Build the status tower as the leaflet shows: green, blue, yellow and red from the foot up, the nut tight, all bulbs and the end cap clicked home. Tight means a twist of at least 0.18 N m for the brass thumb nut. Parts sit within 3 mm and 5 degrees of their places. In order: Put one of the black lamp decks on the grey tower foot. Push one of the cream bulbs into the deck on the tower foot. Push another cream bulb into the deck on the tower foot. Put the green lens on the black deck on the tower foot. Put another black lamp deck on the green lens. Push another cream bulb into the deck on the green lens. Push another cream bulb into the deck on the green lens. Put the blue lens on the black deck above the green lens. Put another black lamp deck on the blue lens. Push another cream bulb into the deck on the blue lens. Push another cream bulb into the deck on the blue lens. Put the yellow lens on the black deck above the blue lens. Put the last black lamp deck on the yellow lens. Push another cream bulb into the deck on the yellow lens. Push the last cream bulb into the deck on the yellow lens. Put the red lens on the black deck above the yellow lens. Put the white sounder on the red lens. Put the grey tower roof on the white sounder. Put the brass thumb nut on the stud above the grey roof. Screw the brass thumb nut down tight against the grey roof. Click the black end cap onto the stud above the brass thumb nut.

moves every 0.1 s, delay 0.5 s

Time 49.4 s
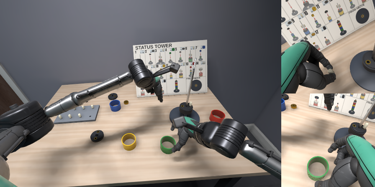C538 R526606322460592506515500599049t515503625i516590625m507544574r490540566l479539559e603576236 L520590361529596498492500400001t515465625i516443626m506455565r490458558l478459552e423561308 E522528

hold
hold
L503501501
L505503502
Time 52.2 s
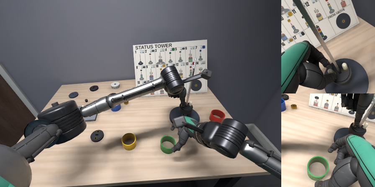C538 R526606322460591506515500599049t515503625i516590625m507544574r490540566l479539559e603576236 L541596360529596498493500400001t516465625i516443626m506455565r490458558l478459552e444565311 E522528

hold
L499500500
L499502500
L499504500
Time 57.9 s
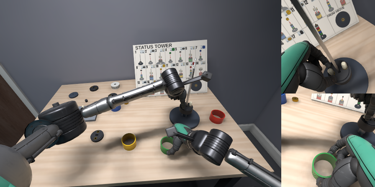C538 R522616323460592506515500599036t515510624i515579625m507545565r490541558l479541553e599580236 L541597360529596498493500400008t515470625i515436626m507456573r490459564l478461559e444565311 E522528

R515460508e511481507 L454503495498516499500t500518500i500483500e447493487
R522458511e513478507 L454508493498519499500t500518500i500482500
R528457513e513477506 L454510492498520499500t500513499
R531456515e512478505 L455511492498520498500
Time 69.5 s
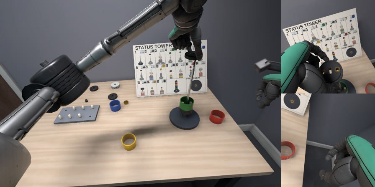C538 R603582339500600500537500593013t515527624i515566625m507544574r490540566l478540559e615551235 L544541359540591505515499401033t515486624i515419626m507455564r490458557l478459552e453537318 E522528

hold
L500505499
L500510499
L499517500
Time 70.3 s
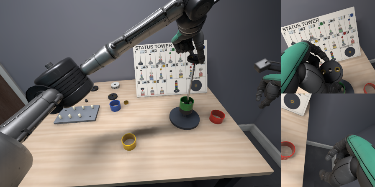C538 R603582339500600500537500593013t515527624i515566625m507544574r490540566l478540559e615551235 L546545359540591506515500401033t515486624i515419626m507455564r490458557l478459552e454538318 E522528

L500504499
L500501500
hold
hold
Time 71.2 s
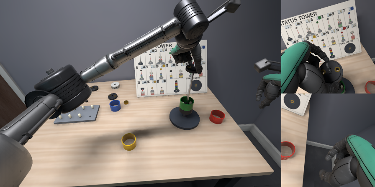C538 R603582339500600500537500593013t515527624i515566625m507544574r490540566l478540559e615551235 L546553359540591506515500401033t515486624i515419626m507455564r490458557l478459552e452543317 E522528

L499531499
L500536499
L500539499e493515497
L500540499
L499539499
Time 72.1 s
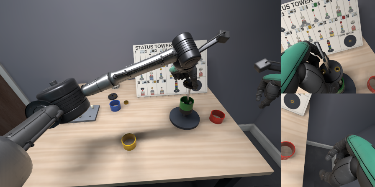C538 R603582339500600500537500593013t515527624i515566625m507544574r490540566l478540559e615551235 L546572359540591506515500401033t515485624i515418626m507455564r490458557l478459552e449551316 E522528

L500511499t499495500i500506500
Lt500499500i500502500
L500501499t500501500i500499500
L500501499t500502500i500499500
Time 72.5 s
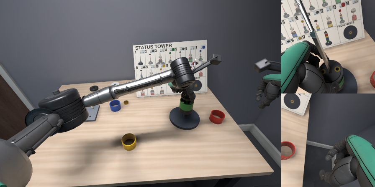C538 R603582339500600500537500593013t515527624i515566625m507544574r490540566l478540559e615551235 L546587359540591506516500401033t515485624i515418626m507455564r490458557l478459552e447557314 E522528

R499500499 L500502500t500502500i500499500
R492501498501500501500 Lt500503500i500498500
R482503495501501502500 L499501499t500507500i500495500m500500502r500500501l500501501
R468505491502501504500 L493498498t500509500i500493500m500501505r500500502e493497501
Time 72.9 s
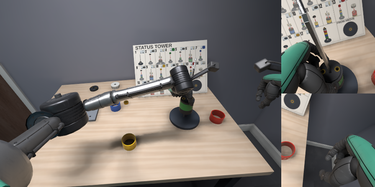C538 R603582339500600500537500593013t515527624i515566625m507544574r490540566l478540559e615551235 L546591359540591506516500401034t515485624i515417626m507455564r490458557l478459552e447560313 E522528

R456507488502501505500 L486496497i500496500m500501507r500502506l501503503e485496501
R447508486503502506500 L474494496500501500500m500501507l501502503e473496499
R443508485503502507500 L463494494500503501500t500496500i500501500m500500505r500501506l501501506e463497496
R442509485503502508500 L454497492500505501500t500489500i500507500e451496492
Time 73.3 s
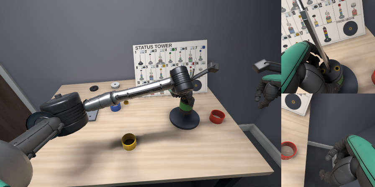C538 R601582338499600501537500593013t515527624i515566625m507544574r490540566l478540559e615552235 L546591359540591506516500401037t515488624i515415626m507455564r490458557l478459552e447560313 E522528

R442510485503502508500 L449503489500508502500t500488500i500510500
R442510485502502507500 L447508488500510502500t500489500i500510500
R443509485502502507500 L445511487500512502500t500490500i500510500
R445509485503502507500 L445513487500512502500t500491500i500512500
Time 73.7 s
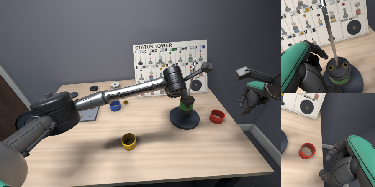C538 R583585334492600505540499592013t515527624i515566625m507544574r490540566l478540559e615555234 L538590358540591506515500401047t515496624i515410626m507457572r490460563l479461556e441559313 E522528

R449509486503502507500e486513511 L445512487500512503500t500492500i500512500
R460507489502501505500 L445512487500513503500t500500499i500505499
R474503493501501504500 L445512486499513502500t500494499i501509498m500500498r500500498l500500498
R487502496 L445513486499512502500t500498500i500502500m499500501r500500501l500499500
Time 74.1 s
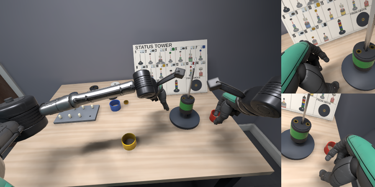C538 R560589328482598509543499590013t515527624i515566625m507544574r490540566l478540559e612561236 L518591353539592502504501400029t515483624i515420626m507456574r490460566l479461560e420557308 E522528

L445512487500512503500t500498500i500504500m499500500r500501500
L445513487500512503500t500496499i500505499m500500498r500500498l500499498
L445512487500512502500t500501500i500501500m500500501r500499500l500501500
L447512488500512502500t500500501i500497501r500500501l500501501
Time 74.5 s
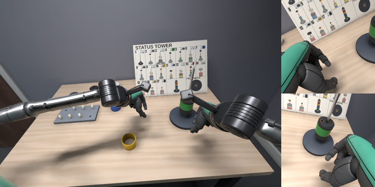C538 R541592323475596513545499589013t515527624i515566625m507544574r490540566l478540559e606566241 L496597348535594497486502401017t515476624i515432625m507456574r490460566l479461560e398550295 E522528

L451511489500511502500m500500502r500500502l500500501
L462509492500508502500l500500501e493484478
L474505494500506502500
L487502497
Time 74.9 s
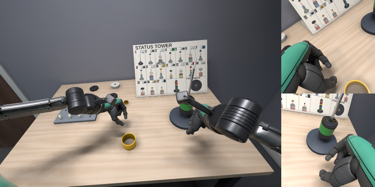C538 R539592323474596513545500589013t515527624i515566625m507544574r490540566l478540559e605567241 L474602342530595491470501405009t515472623i515438625m506456572r490460564l479460558e384538279 E522528

hold
L500501500500500500500
hold
hold
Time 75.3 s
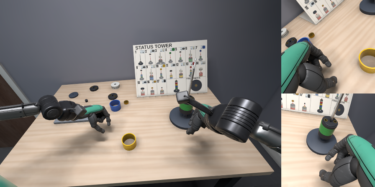C538 R539592323474596513545500589013t515527624i515566625m507544574r490540566l478540559e605567241 L457606338527595487457500410012t515473625i516434626m506457574r490460566l478461560e379527267 E522528

B500502502
B501510506
B503521514
B505533521
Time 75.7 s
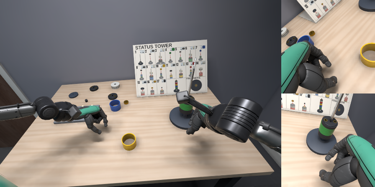C538 R539592323474596513545500589013t515527624i515566625m507544574r490540566l478540559e605567241 L455607338526596487455500411012t515473625i516433626m506457574r490460566l478461560e379526265 E522528

R495500503 L496502502 B505543528
B506552533
B506558538
R499499499 B507562541
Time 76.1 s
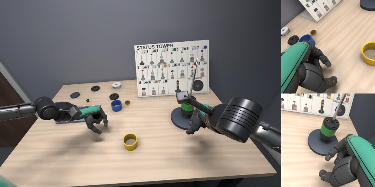C537 R539592323473595513545500589013t515527624i515566625m507544574r490540566l478540559e605567241 L454606338526596487455500411012t515473625i516433626m506457574r490460566l478461560e379526266 E522528

B507565543
B507565543
B507563541
B506558537
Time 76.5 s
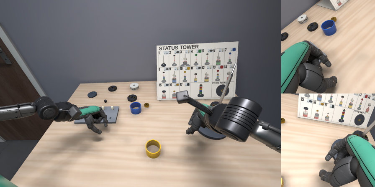C538 R539592323473596513545500589013t515527624i515566625m507544574r490540566l478540559e607567239 L455607338526596487455500410012t515473625i516433626m506457574r490460566l478461560e382526265 E522528

B506551533
B505541527
B504531521
B503520513
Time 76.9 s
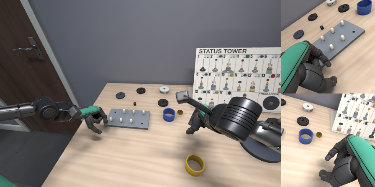C538 R539592323474596513545500589013t515527624i515566625m507544574r490540566l478540559e608567238 L455607337526596487455500410012t515473625i516433626m506457574r490460566l478461560e383526265 E522528

hold
hold
hold
hold
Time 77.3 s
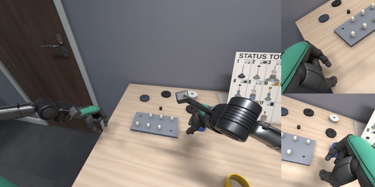C538 R539592323474596513545500589013t515527624i515566625m507544574r490540566l478540559e607567240 L455607337527596487455500410012t515473625i516433626m506457574r490460566l478461560e382526265 E522528

hold
hold
hold
hold
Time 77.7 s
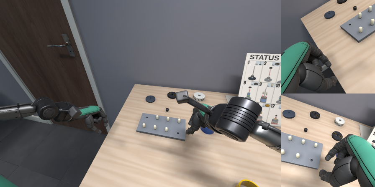C538 R539592323474596513545500589013t515527624i515566625m507544574r490540566l478540559e605567242 L455607338526596487455500410012t515473625i516433626m506457574r490460566l478461560e379526265 E522528

E497500
E479501
E449503
E413505
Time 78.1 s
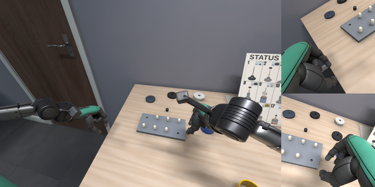C538 R539592323474596513545500589013t515527624i515566625m507544574r490540566l478540559e605567241 L455607338526596487455500410012t515473625i516433626m506457574r490460566l478461560e379526265 E522528

E385507
E372508
E379507
E403506
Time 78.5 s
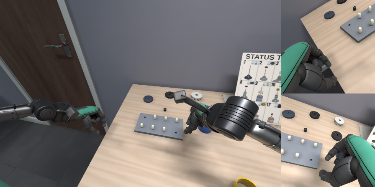C538 R536592324473596512542500591013t515527624i515566625m507544574r490540566l478540559e604567245 L451607336526596488458500409012t515473625i516433626m506457574r490460566l478461560e378526261 E520528

E440504
hold
hold
hold
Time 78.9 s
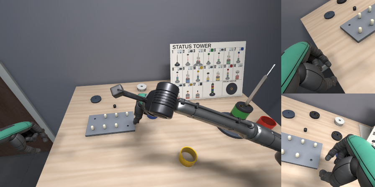C540 R492591330471596500500500600013t515527624i515566625m507544574r490540566l478540559e587566287 L410606305529596500501500400012t515473625i516433626m506457574r490460566l478461560e375525206 E495530

hold
hold
hold
R495504501 L503500506
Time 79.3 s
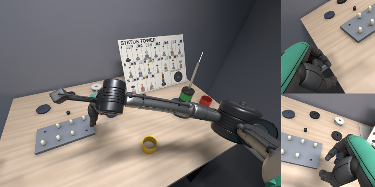C540 R465591324472596492474500597013t515527624i515566625m507544574r490540566l478540559e569566307 L393606279528596508527500404012t515473625i516433626m506457574r490460566l478461560e385525174 E480531

R488509502 L506499514
R477518503 L510499525
R469524504 L513499534
R465527505 L517500541
R466526505 L518500543
R473521504 L517499542
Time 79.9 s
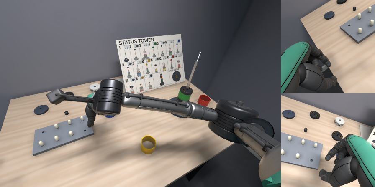C540 R463592324472596492473500596013t515527624i515566625m507544574r490540566l478540559e568566308 L393606280528596508527500404012t515473625i516433626m506457574r490460566l478461560e385526174 E479531

R481514502 L516498539
R491506501 L513498530
R497502501 L509499520
R500500500 L504499510
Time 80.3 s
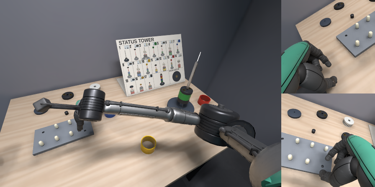C540 R452602326472596492473501596013t515527624i515566626m507544574r490540566l478540559e558570307 L399605293528596508527500404012t515473625i516433626m506457574r490460566l478461560e381534183 E479531

R500500499500499500500
hold
L500500499
hold
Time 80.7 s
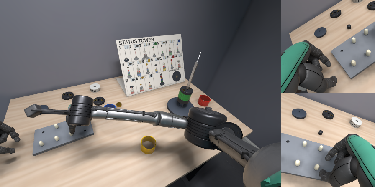C540 R445607327472596492473500596013t515527624i515566626m507544574r490540566l478540559e550572306 L404605307528596508527500404012t515473625i516433626m506457574r490460566l478461560e379544197 E479531

hold
hold
hold
hold
R499503499
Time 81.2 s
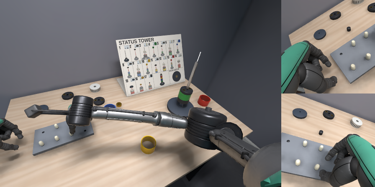C540 R445607327472596492472500596013t515527624i515566626m507544574r490540566l478540559e550572306 L405605309528596508528500404012t515473625i516433626m506457574r490460566l478461560e379545199 E479531

R497507499e498500500
R494514498e496502498
R493518497t500503500i500497500e494504497
R494517497t500505500i500495500
R496512498i500495500 L500500499
R498506500t500504500i501494500
Rt500504500i501494500
